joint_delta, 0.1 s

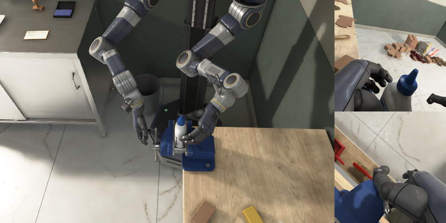R joints 26 59 -67 78 66 -77 110, 551 4 95, -9 86 -49, 43 -41 -80, 2, tips 65 80 78, 16 55 126, 4 139 114, -16 133 108, -36 118 91. L joints -46 50 75 105 7 -89 1, 562 106 176, 21 -77 -60, -96 -27 1, 70, tips 14 -5 124, 21 -89 125, 4 -89 126, -13 -83 121, -28 -86 109. Torso joints 630. Camera 1086 222 986, -57 -19 -80, -32 95 0

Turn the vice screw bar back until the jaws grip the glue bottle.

R503498499504499499499499i500500500m500500500r500500500l500500500 L546516480516497444495526t501517499i500486500m500483500r500478500l500484495
